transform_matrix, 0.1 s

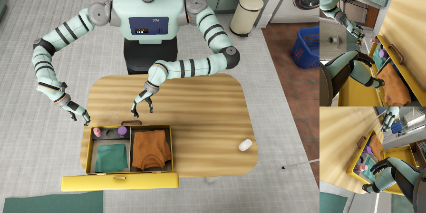R 568 -309 137, 30 -13 -94, 30 95 -3, 41, tips 12 13 104, 18 66 105, 3 66 105. L 540 -28 154, 52 14 -84, -26 97 0, 51, tips 13 -8 105, 18 -71 105, 3 -71 105. Base. Camera 937 28 981, -46 2 -89, 2 100 1
right matrix: -0.903 0.304 0.304 0.568 0.278 0.952 -0.127 -0.309 -0.328 -0.030 -0.944 0.137; gripper: 0.041; thumb: 0.012 0.013 0.104; index: 0.018 0.066 0.105; middle: 0.003 0.066 0.105
left matrix: -0.814 -0.258 0.521 0.540 -0.217 0.966 0.140 -0.028 -0.539 0.001 -0.842 0.154; gripper: 0.051; thumb: 0.013 -0.008 0.105; index: 0.018 -0.071 0.105; middle: 0.003 -0.071 0.105
base: 0.000 0.000 0.000

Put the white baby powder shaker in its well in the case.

right matrix: -0.903 0.305 0.301 0.564 0.278 0.952 -0.129 -0.329 -0.326 -0.032 -0.945 0.139; gripper: 0.043; thumb: 0.012 0.012 0.104; index: 0.018 0.067 0.105; middle: 0.003 0.067 0.105
left matrix: -0.809 -0.287 0.513 0.541 -0.239 0.958 0.160 0.011 -0.538 0.007 -0.843 0.155; gripper: 0.052; thumb: 0.013 -0.007 0.105; index: 0.018 -0.072 0.105
